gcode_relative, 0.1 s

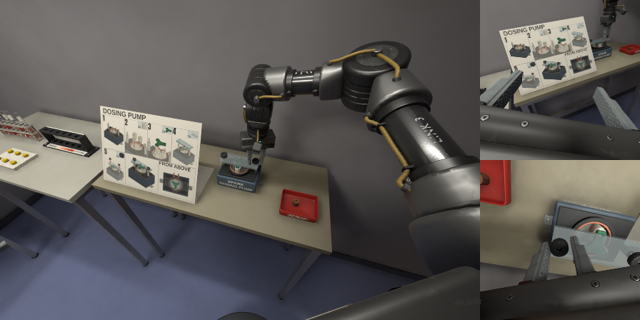R 593 -193 990, 0 0 -100, 10 99 0, 32. L 446 468 1083, 63 -76 -15, -76 -56 -34, 110. Head -14 44. Camera 130 -20 1468, 70 -17 -70, -24 -97 0

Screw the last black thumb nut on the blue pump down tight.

T1 G91 G1 X-0.2 Y-0.2 Z0.6 A0.0 B0.0 C11.0 S32.2
